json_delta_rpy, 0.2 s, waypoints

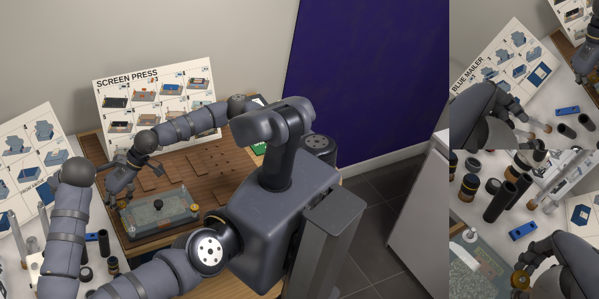R 497 113 68, 0 -1 -100, 18 98 -1, 21, tips 13 28 124, 24 63 125, 6 64 125, -10 40 59, -21 40 54. L 400 311 321, -1 0 -100, -97 25 0, 14, tips 15 -27 124, 15 -67 125, 6 -43 74, -10 -40 66, -21 -39 60. Base. Camera -383 739 1311, 46 -57 -68, -73 -67 7

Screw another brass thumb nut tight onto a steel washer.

{"right": {"position": {"x": 0.1, "y": 0.2, "z": -0.2}, "rotation": {"roll": 0.0, "pitch": 0.0, "yaw": -19.5}, "grip": 0.06, "thumb": {"thumb_x": 3.2, "thumb_y": 10.3, "thumb_z": -2.1}, "index": {"index_x": -1.2, "index_y": -5.3, "index_z": -1.3}, "middle": {"middle_x": -0.2, "middle_y": -4.8, "middle_z": -1.4}, "ring": {"ring_x": 0.0, "ring_y": 1.0, "ring_z": -2.2}, "little": {"little_x": 0.0, "little_y": 1.0, "little_z": -2.0}}, "left": {"position": {"x": 0.1, "y": -0.5, "z": -0.1}, "rotation": {"roll": 0.1, "pitch": 0.0, "yaw": 0.0}, "thumb": {"thumb_x": 0.2, "thumb_y": 0.1, "thumb_z": 0.0}, "index": {"index_x": -0.2, "index_y": 0.3, "index_z": -0.1}, "middle": {"middle_x": -0.2, "middle_y": 0.0, "middle_z": -0.5}, "little": {"little_x": 0.8, "little_y": -0.2, "little_z": -0.4}}, "base": {"forward": -0.1, "left": 0.0, "turn_left": 0.0}}
